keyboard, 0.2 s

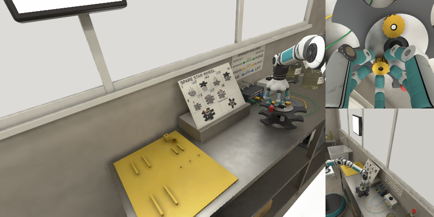R 591 537 859, 0 100 0, -82 0 -58, 38, tips 0 -27 146, 26 -9 147, 16 22 147, -16 22 146, -25 -8 146. Base. Camera 1489, -8 48 87, 99 16 0

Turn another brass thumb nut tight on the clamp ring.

> r1 q21 x1
